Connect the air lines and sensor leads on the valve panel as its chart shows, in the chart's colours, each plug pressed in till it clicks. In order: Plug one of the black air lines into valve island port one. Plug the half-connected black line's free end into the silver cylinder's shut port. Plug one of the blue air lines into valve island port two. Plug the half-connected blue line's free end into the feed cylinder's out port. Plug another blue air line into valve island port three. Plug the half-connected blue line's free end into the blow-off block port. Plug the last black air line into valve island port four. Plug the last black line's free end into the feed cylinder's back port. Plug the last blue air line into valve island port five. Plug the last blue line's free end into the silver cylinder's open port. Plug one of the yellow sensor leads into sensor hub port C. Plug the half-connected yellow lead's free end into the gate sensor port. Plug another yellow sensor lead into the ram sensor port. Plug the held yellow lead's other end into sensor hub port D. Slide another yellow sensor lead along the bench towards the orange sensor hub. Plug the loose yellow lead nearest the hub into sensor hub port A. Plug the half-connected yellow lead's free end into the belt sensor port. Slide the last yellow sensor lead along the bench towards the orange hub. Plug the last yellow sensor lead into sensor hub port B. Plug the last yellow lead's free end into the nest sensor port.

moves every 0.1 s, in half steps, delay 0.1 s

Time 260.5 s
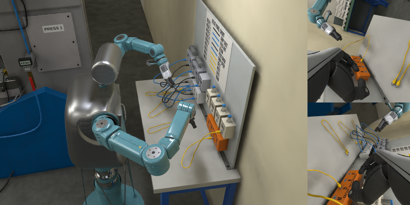C537 R540746531546589508482501598012t518528606i518566607m506543573e497712440 L519745616547588507485501599012t517472606i517434608m507456574e442710681

R454496508e490486492
R484498503
hold
hold
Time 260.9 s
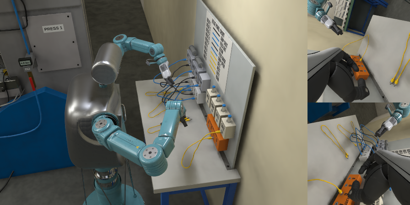C537 R532745533546588507485500599012t518528606i518566607m506543574e494710438 L519745616546588507485500599012t517472606i517434608m507456574e441710681

hold
B501504496
B503515486
B507529472
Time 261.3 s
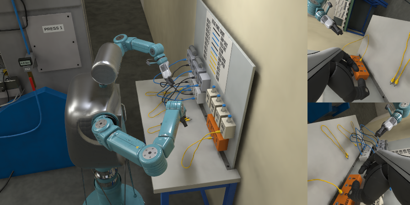C537 R532745532546588507486499599012t518528606i518566607m506543574e494710438 L520745616546588507485500599012t517472606i517434608m507456574e441710682

B510542459
L502502506 B513551451
B514555447
B513553449
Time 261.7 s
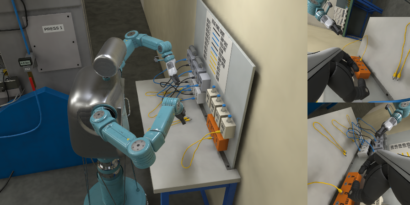C537 R531745538547588501498500600012t518528606i518566607m506543574e483710447 L530745622547588501498500600012t517472606i517434608m507456574e458710695

B511545456
B509533467
B505519481
hold
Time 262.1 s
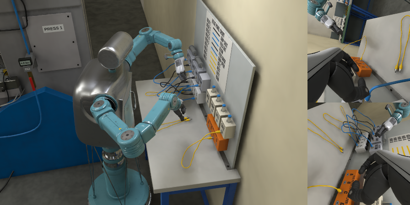C537 R532745543547588495510500599012t518528606i518566607m506543574e472710460 L540746627546588495510500599012t517472606i517434608m507456574e480710708

hold
hold
hold
hold
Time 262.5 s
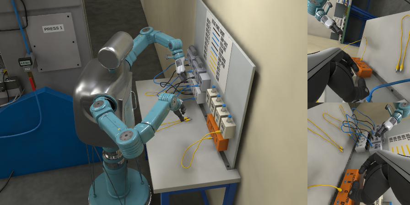C537 R532745542547588495511500599012t518528606i518566607m506543574e471710460 L540745626546588495511500599012t517472606i517434608m507456574e482710709

hold
hold
hold
hold
R507502532500496500500t499494501i499505500 L483500523
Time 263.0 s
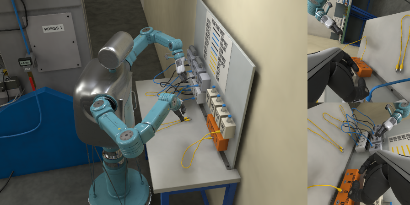C537 R532745542547588495511500599012t518528606i518566607m506543574e471710460 L540745626546588495511500599012t517472606i517434608m507456574e482710709

R514504567500492500500t498489501i498511500 L464498547500500498500
R520506595500488502500t498486505i498515506 L451496568
R522506605500486502500t497485512i498516514e577486573 L445496576500500498500
R524508607500486502500t499486515i499516516e575488581 L443496578500500498500
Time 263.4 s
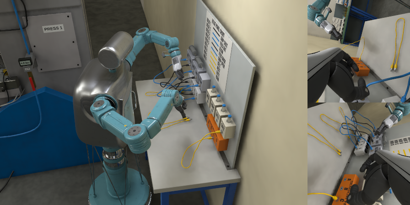C537 R534746554546589498506500600027t516518608i516577610m506543574e480709468 L534745634547588495510500599012t517472606i517434608m507456574e472714714

R524506607500486500500t501490512e567490583 L443498578500500498500
R524508609500488500500e563496590 L447498572500500498500
R524508609500486500500e557502594 L458498558
R522520605500486502500t499498500e549508594 L475498533
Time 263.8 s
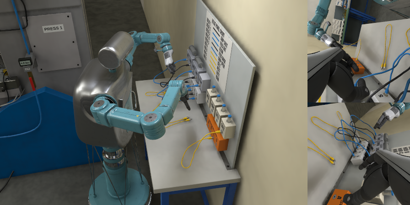C537 R539748576545589501496501600050t516503624i515593625m506543574e495707485 L523744650550587495510500599012t517472606i517434608m507456574e453722719

R522536599496484500500t499498500 L492500512500500500500
R519564579492484498500
R514588557490486498500
R507602530488488498500
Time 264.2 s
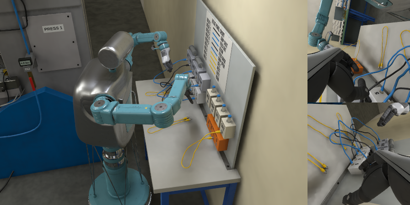C537 R544755597544590503485504599052t515501625i515593625m506543574e504710505 L520744655550586495510500599012t517472606i517434608m507456574e447725720

R502610510484488497500e511544534
R500612502484488497500e507540528
R500610500484490497500
R500600500486492497500
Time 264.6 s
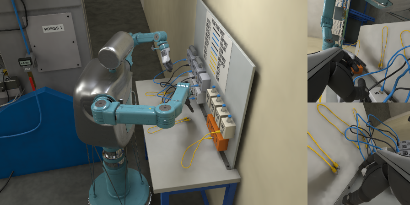C537 R545777600545589498476514596052t515501625i515593625m506543574e507720513 L520744655550587495510500599012t517472606i517434608m507456574e448725720

R498584500488492498500
R498550498
R500520500
R502520498
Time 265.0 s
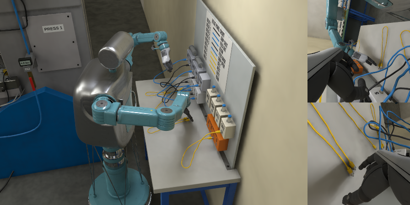C537 R545794600546588493472522593052t515501625i515593625m506543574e507728518 L520744655550587495510500599012t517472606i517434608m507456574e448725720

R500534500
R500544500
R498542504e498518510
R493528518
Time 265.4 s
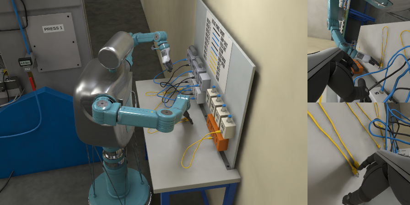C537 R545801600546588493472522593052t515501625i515593625m506543574e507732518 L520744655550587495510500599012t517472606i517434608m507456574e448725720

R489512534
R489492538
R489474534
R495450520
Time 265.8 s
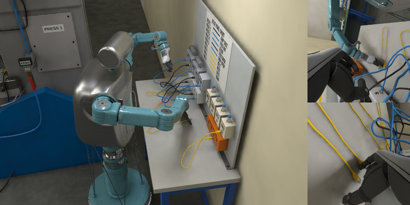C537 R543804606546588493472522593052t515501625i515592626m506543574e507733524 L520744655550587495510500599012t517472606i517434608m507456574e448725720

R498438508
R500456500
R500482498
hold
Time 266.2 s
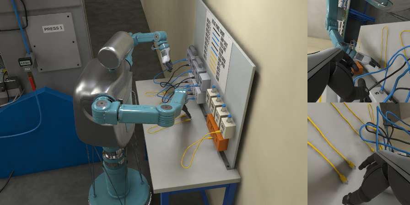C537 R542794608546588493472522593052t515501625i515592626m506543574e507728524 L520744655550587495510500599012t517472606i517434608m507456574e447725720

hold
hold
R504510500508498494500t500502500i500497500
R508522500518498491500t500505497i500492491
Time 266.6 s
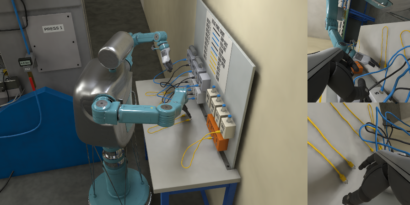C537 R542793608546588493472522593052t515501625i515592626m506543574e507728524 L520744655550587495510500599012t517472606i517434608m507456574e447725720

R510532500527498487500t500509490i500489485e495532466
R512534500529498485500t500512483i501490484
R510532500529498487500i502490491
R506526500524498489500t501510491i502490496
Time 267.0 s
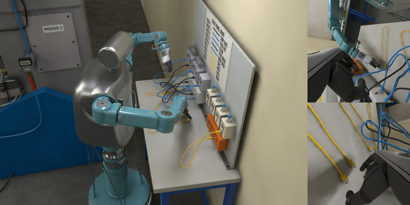C537 R545799609554584507472509596034t516512615i515579611m506543574e506734518 L520744655550587495510500599012t517472606i517434608m507456574e448725720

R504516500514498493500t501510497i501491499
Rt501509499
Rt500503500i500499500
Rt500501499i501496499m500500499
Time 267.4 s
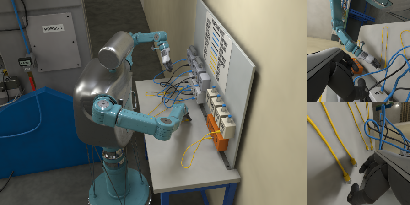C537 R546802609558580517471500596017t517524607i517568608m506543574e505740514 L520744655550587495510500599012t517472606i517434608m507456574e448725720

Rt500496500i500498500m500501500
Rt501502500m500500501
Rt500503499i500497499m500500501
R500510500500498498500t500501500i500500501
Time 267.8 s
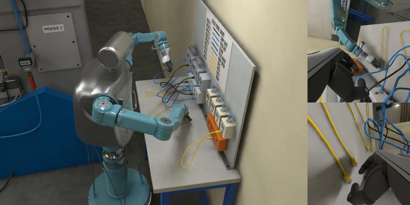C537 R546802609558580517471500596017t517523607i517566608m506544574e505740514 L520744655550587495510500599012t517472606i517434608m507456574e448725720

R502528500500494498500t500501500i500498500
R502542500500494498500t501507498i501494498m500500497
R500540500t500502500i500501500m500500499
R498530498m500500501
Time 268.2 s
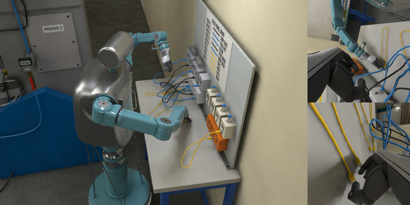C537 R546807609558579519468501595011t517528606i518563607m506543574e504742515 L520744655550587495510500599012t517472606i517434608m507456574e448725720

Rt500498501
R500504500
Rt500502500i500498500
Rt500505500i500496500
